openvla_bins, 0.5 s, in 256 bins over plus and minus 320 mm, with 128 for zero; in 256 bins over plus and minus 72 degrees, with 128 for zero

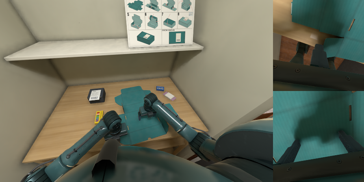R 75 189 667, -2 68 74, 96 -19 21, 100. L -108 274 523, -3 73 68, 96 -18 23, 0. Base. Head -14 43. Camera 608, 0 -73 -68

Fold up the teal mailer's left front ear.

128 128 128 128 128 128 233 147 121 129 139 127 131 0 128 128 128 128 128
